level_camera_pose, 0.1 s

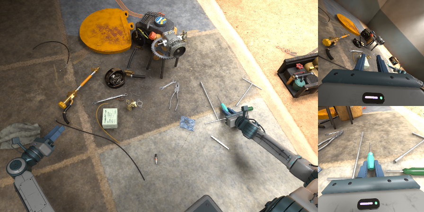R 434 1136 693, -30 50 81, 94 0 35, 20. L -364 957 470, 50 9 86, 69 -64 -34, 33. Camera 1167, 5 85 53, 100 -6 0
R608784423470550581594500535020 L409739367550509586569436466033

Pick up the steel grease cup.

R599773426468545583595522524000
